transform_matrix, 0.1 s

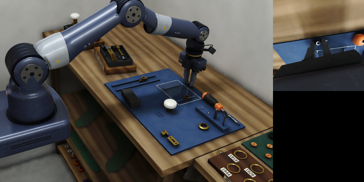R 713 -14 28, 0 0 -100, 14 -99 0, 24. Base. Camera -147 -972 755, 45 72 -53, 87 -50 7
matrix: 0.990 0.144 0.000 0.713 0.144 -0.990 0.003 -0.014 0.000 -0.003 -1.000 0.028; gripper: 0.024
base: 0.000 0.000 0.000

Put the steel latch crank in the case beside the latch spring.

matrix: 0.988 0.153 -0.001 0.713 0.153 -0.988 0.002 -0.014 -0.001 -0.002 -1.000 0.027; gripper: 0.000
